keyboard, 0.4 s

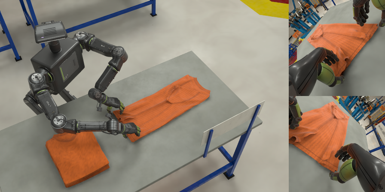R -105 1668 1089, 4 100 2, 85 -4 53, 48, tips 15 15 124, 21 78 125, 4 79 125, -13 79 122, -28 81 109. L -205 1671 1256, 3 100 0, -99 3 -14, 48, tips 15 -15 124, 21 -78 126, 4 -79 126, -13 -79 122, -28 -81 109. Base. Camera 1721, -1 77 64, 100 1 0

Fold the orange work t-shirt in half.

R> d1 f3 L> f3
